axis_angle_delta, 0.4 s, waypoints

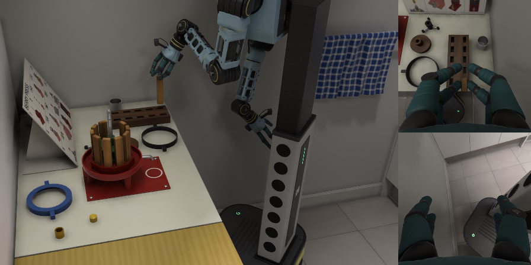R 45 -189 699, -51 -47 -72, -56 82 -13, 112, tips 19 -66 131, 19 66 131, -19 66 131, -19 -66 131. L 460 104 1015, 41 40 -82, 70 -71 0, 8, tips 19 12 131, 19 -12 131, -19 -12 130, -19 11 130. Base. Camera -548 1636 1857, 40 -76 -52, -88 -48 3

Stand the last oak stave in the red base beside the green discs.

right position: 0.0 0.0 0.0; rotation: -0.90 -0.42 -0.09 0.1; ring: 0.0 0.0 0.0
left position: -2.9 14.9 6.0; rotation: 0.10 0.02 -0.99 5.9; gripper: 0.8; thumb: 0.0 0.0 0.0; index: 0.0 0.0 0.0; middle: 0.0 1.5 -0.7; ring: 0.0 -1.6 -0.7
base: 0.0 0.0 0.0
